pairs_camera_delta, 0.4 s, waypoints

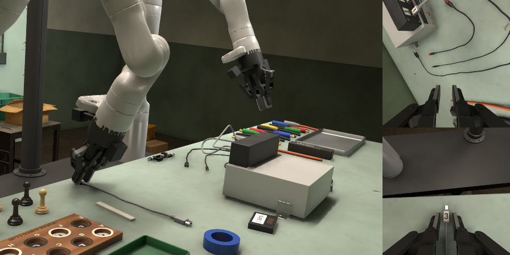R -234 99 981, -49 77 41, 54 -10 84, 21. L 212 -79 1322, 30 95 -6, -57 23 79, 21. Camera 340, 11 -97 -19

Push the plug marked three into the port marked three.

R: position x=+0 y=+0 z=+0 rotation rx=+0.0 ry=+0.0 rz=-0.1 grip=-21 | L: position x=+0 y=+0 z=+0
